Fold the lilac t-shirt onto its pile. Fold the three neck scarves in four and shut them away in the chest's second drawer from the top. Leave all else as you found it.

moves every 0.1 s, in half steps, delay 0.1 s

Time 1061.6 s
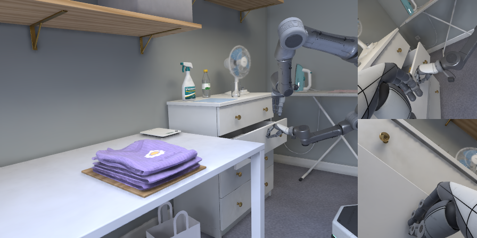C509 R653610706441564549451423541000t517544634i525555635m506551634r489556632e785581660 L645558630502600510473510404043t514479634i525420635m506419636r488420632e627460525

R474500524
R472498523
R472498523
R473498522
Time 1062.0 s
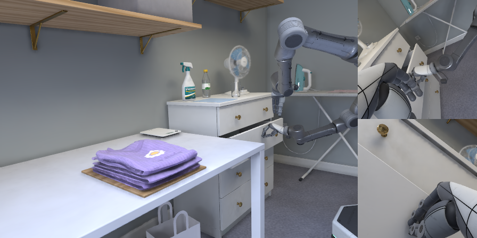C509 R647610711441564549451423541000t517544635i525555635m506551634r489556632e778578664 L645558630502600510473510404043t514479634i525420635m506419636r488420632e627460525

R480498518
R487498511
R494498503
Rt500504499
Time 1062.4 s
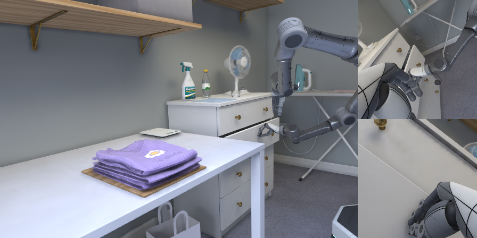C509 R642610716441564549451423541000t517544635i525555635m506551634r489556632e772575667 L645559630502600510473510404043t514479634i525420635m506419636r488420632e627460525

hold
hold
R500498496
R497498498
R493498500
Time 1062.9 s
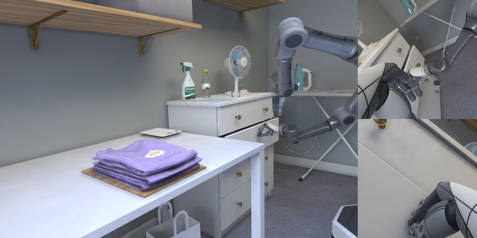C509 R641610717441564550451423541000t517544635i525555635m506551634r489556632e771575668 L645558630502600510473510404043t514479634i525420635m506419636r488420632e627460525

R489496503
R487494502
R486490501
R487490499
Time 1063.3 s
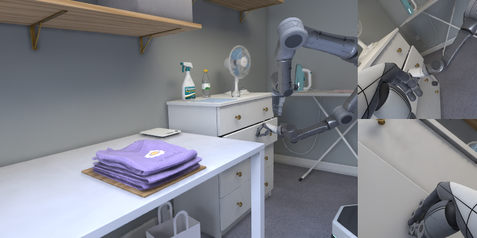C509 R639611719441564550451423541000t517544635i525555635m506551634r489556632e769573669 L645559630502600510473510404043t514479634i525420635m506419636r488420632e627460525

R486486496498496503500
R484484495
R482482494
R482480492
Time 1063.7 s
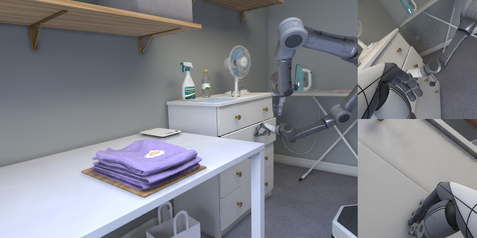C509 R637611721441564549451423541000t517544635i525555635m506551634r489556632e766571670 L645558630502600510473510404043t514479634i525420635m506419636r488420632e627460525

R483478490500496504500
R488480486i499498499
R490480482
R490478478497496505500
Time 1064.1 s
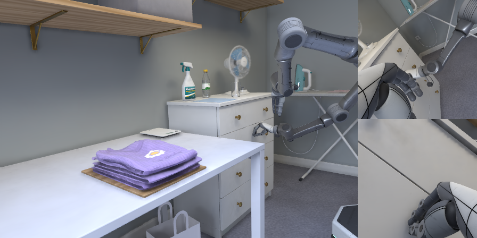C509 R635611724441564550450423541000t518545634i525555635m506554635r489556632e763569672 L645558630502600510473510404043t514479634i525420635m506419636r488420632e627460525

hold
hold
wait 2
R492472474
hold
